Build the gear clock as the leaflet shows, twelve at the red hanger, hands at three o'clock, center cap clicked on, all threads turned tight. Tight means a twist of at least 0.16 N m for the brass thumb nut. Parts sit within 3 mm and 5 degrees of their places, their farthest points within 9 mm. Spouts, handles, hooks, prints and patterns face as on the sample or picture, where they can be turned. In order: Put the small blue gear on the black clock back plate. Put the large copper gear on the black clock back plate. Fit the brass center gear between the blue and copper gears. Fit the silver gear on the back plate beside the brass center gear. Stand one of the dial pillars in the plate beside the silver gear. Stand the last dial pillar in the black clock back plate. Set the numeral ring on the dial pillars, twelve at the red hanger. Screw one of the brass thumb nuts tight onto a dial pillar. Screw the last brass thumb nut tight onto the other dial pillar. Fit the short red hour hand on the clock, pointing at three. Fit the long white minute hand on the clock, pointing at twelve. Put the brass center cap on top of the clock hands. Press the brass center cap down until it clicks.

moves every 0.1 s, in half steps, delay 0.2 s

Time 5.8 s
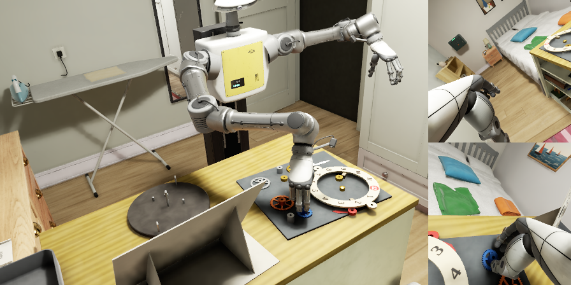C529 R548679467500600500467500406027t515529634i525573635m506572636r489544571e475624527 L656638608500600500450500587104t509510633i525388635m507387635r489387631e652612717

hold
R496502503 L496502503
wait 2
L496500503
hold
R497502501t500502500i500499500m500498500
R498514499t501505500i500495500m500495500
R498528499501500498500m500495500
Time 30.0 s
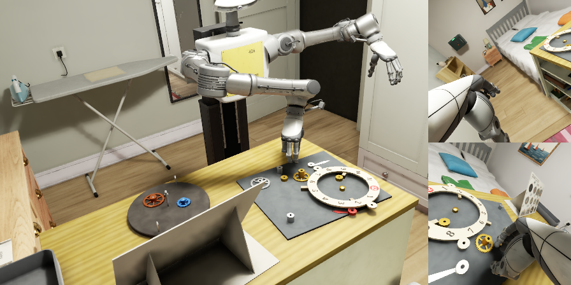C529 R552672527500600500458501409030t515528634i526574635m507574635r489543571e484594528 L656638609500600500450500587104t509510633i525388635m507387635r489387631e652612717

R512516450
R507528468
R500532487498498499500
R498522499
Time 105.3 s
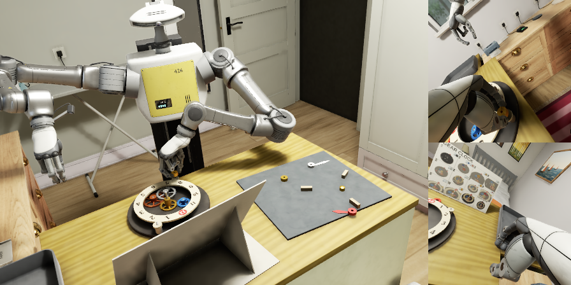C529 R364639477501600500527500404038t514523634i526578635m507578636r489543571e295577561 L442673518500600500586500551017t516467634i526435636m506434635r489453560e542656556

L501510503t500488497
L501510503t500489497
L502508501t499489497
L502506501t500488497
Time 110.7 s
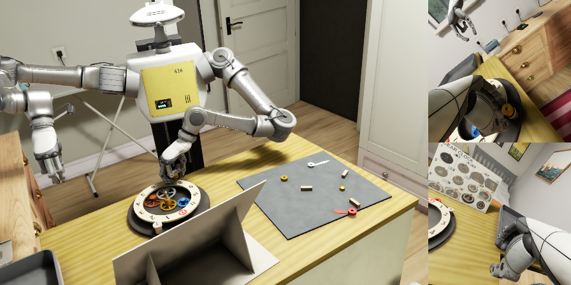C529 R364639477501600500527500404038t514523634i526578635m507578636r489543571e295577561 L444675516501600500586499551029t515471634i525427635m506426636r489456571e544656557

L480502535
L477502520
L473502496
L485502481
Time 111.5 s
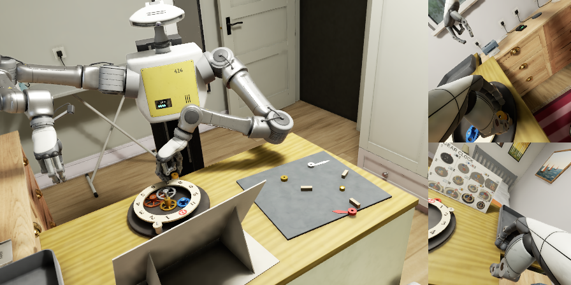C529 R364639477501600500527500404038t514523634i526578635m507578636r489543571e295577561 L440675518501600500586499551032t514475635i525427635m506426636r489456571e541657555

L527502500
L524500519t500498500
L509500531
L489500535t500501500
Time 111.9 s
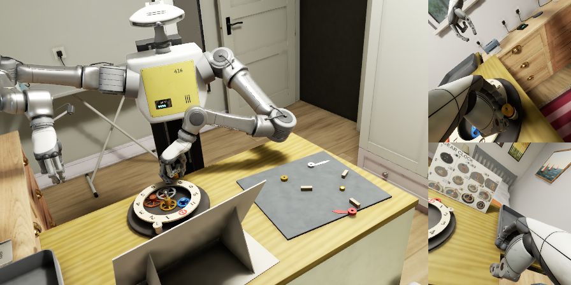C529 R364639477501600500527500404038t514523634i526578635m507578636r489543571e295577561 L444675516501600500586499551029t515471634i525427635m506426636r489456571e544656557

L480502535t500501500
L475502519
L472502497
L485502481
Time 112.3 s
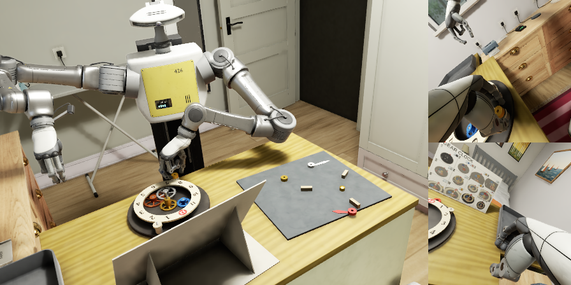C529 R364639477501600500527500404038t514523634i526578635m507578636r489543571e295577561 L441675522501600500586499551030t515472634i525427635m506425636r489456571e542658556

L506502479
L518500478
L516500472t501497500
L518502482
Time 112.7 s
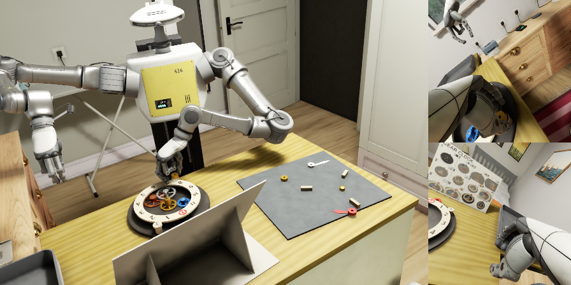C529 R364639477501600500527500404038t514523634i526578635m507578636r489543571e295577561 L440675518501600500586499551033t514475635i525427635m506426636r489456571e541656555

L527502500t501496499
L524500519t500498499
L507500530t500500499
L489502535t500501500e489510499
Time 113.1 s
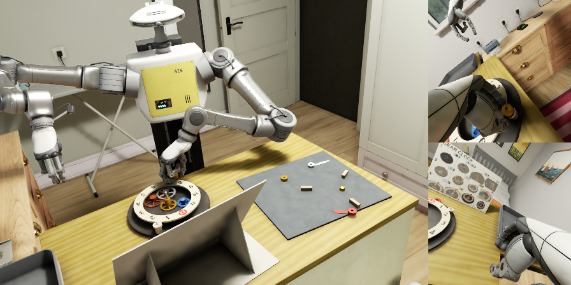C529 R364639477501600500527500404038t514523634i526578635m507578636r489543571e295577561 L444675516501600500586499551029t515471634i525426635m506426636r489456571e544656557

L480502535
L475502519
L473502496
L485502481
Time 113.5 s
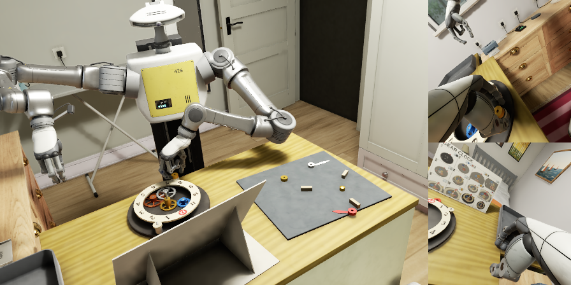C529 R364639477501600500527500404038t514523634i526578635m507578636r489543571e295577561 L441675522501600500586499551030t515472634i525427635m506425636r489456571e541658556

L508502479
L518500478
L514500471
L509502487t500497500
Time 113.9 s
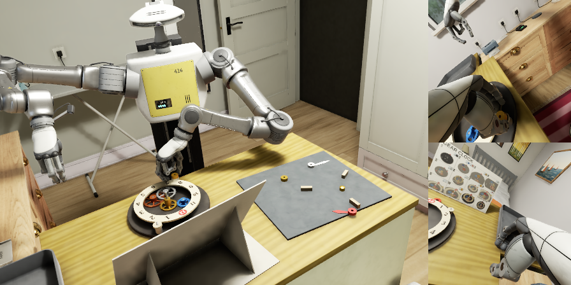C529 R364639477501600500527500404038t514523634i526578635m507578636r489543571e295577561 L440675518501600500586499551032t514475634i525427635m506426636r489456571e540657555

L506504514t501496500
L505504527
hold
Lt500501500
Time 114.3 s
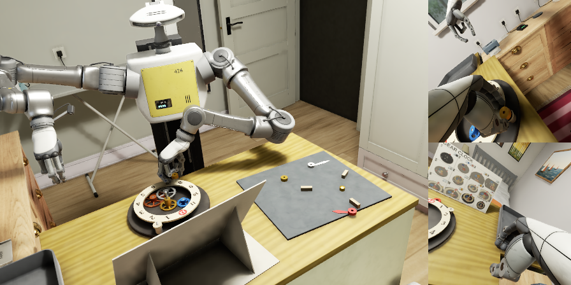C529 R364639477501600500527500404038t514523634i526578635m507578636r489543571e295577561 L442676518501600500586499551029t515471634i525427635m506426636r489456571e542657556

hold
L501502503
L492500507
L477498511
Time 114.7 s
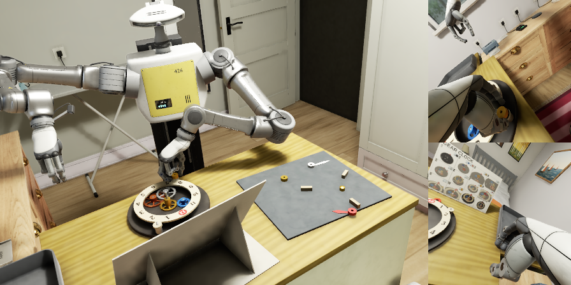C529 R364639477501600500527500404038t514523634i526578635m507578636r489543571e295577561 L442676518501600500586499551030t515472634i525427635m506426636r489456571e542657556

L482498505
L504500493
L516500481
L513500473t501496499
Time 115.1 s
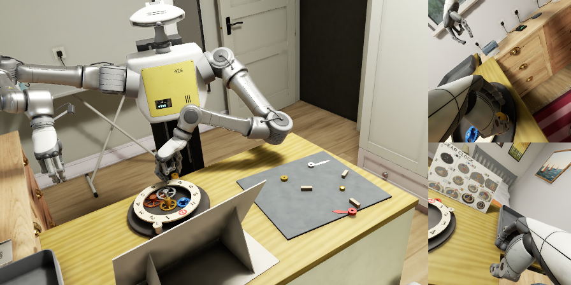C529 R364639477501600500527500404038t514523634i526578635m507578636r489543571e295577561 L439675519501600500586499551033t514475635i525427635m506426636r489456571e540657555

L518502482t501495499
L531502500
L526500520
L509500531t500500501
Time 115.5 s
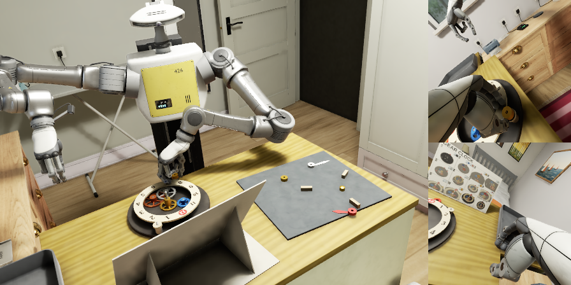C529 R364639476501600500527500404038t514523634i526578635m507578636r489543571e295577561 L443675515501600500586499551029t515471634i525427635m506426636r489456571e543656556

L488502537t500501501
L479502537
L475502519t500501500
L471502495m501503499
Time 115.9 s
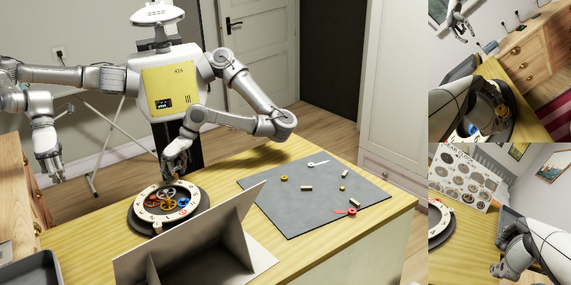C529 R364639477501600500527500404038t514523634i526578635m507578636r489543571e295577561 L442675521501600500586500551031t515472634i525426635m506424636r489456571e543658557

L483502480
L504502478
L516500477499500502500
L513500473
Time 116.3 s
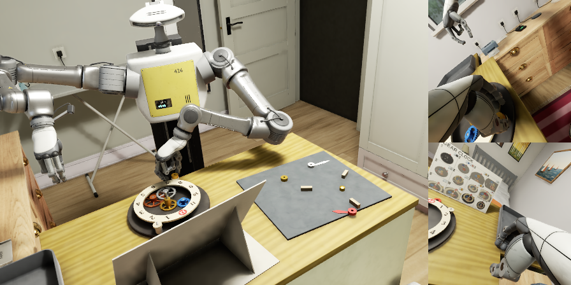C529 R364639477501600500527500404038t514523634i526578635m507578636r489543571e295577561 L439675519501600501586499551032t514475635i525427635m507426635r489456571e540657555

L518502482t501496499
L531502500t501495499
L526500520t500497499
L508500533t500500501
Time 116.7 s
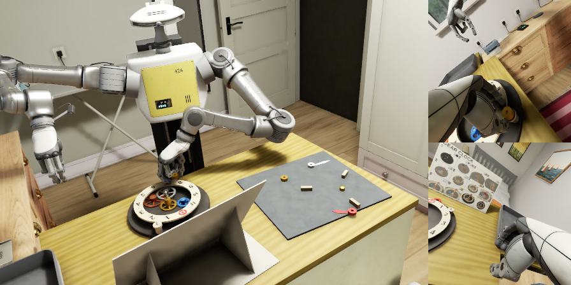C529 R364639476501600500527500404038t514523634i526578635m507578636r489543571e295577561 L443675515500600500586500551029t515472634i525427635m507427635r489456571e543656556

L488502537t500501500
L480502535
L475502519
L470502496m499503499
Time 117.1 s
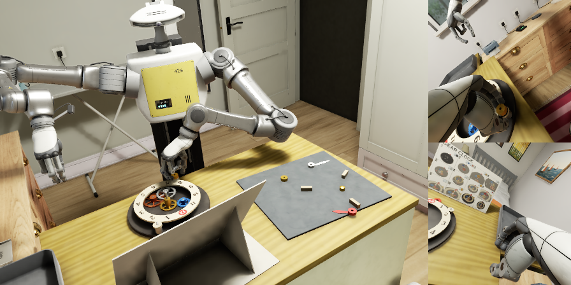C529 R364639477501600500527500404038t514523634i526578635m507578636r489543571e295577561 L442675521500600500586500551031t515472634i525426635m507424636r489456571e543658557

L483502480
L504502478
L516500477
L514502471m501500500
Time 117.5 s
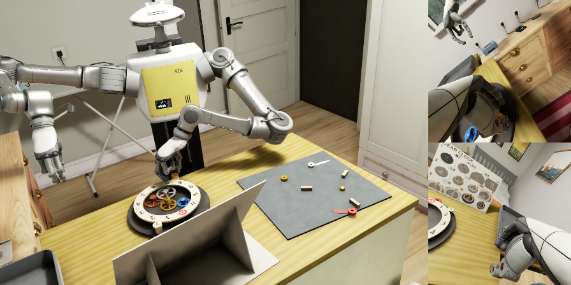C529 R364639477501600500527500404038t514523634i526578635m507578636r489543571e295577561 L439675519500600501586499551032t514475634i525427635m506427635r489456571e540657555

L518502482t501496500
L530502502t501495500
L526500520t500497500
L509500531500500500500t500500501
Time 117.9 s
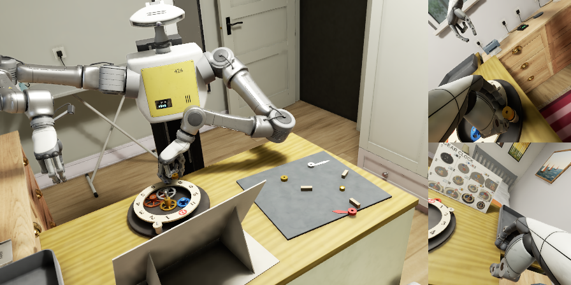C529 R364639476501600500527500404038t514523634i526578635m507578636r489543571e295577561 L443675515500600500586500551029t515472634i525427635m507427635r489456571e543656556

L489500535t500501500
L480502535
L474502521
L470502496
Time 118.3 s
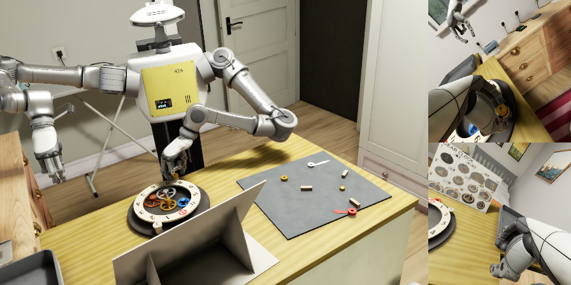C529 R364639477501600500527500404038t514523634i526578635m507578636r489543571e295577561 L442675521500600500586500551030t515472634i525426635m507424636r489456571e543657557

L483502480
L504502478
L516500477
L514502471
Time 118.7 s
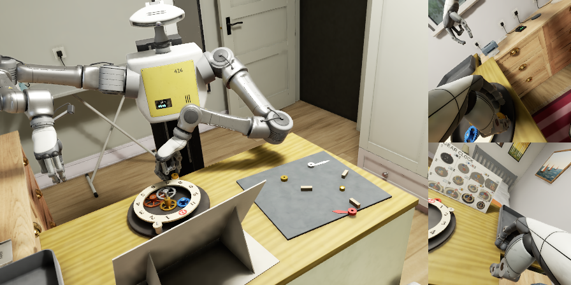C529 R364639477501600500527500404038t514523634i526578635m507578636r489543571e295577561 L439675519500600501586499551032t514475634i525427635m507427635r489456571e540657554

L518502482e508494502
L530502502t501495499
L528500521t500498500
L509500531
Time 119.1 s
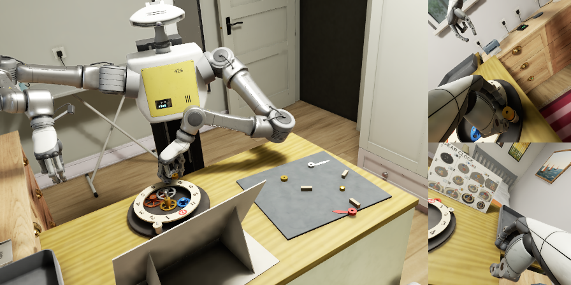C529 R364639476501600500527500404038t514523634i526578635m507578636r489543571e295577561 L443675515500600501586499551029t515472634i525427635m507427635r489456571e543656556

L488502537t500501500
L480502535
L474502521
L470502496
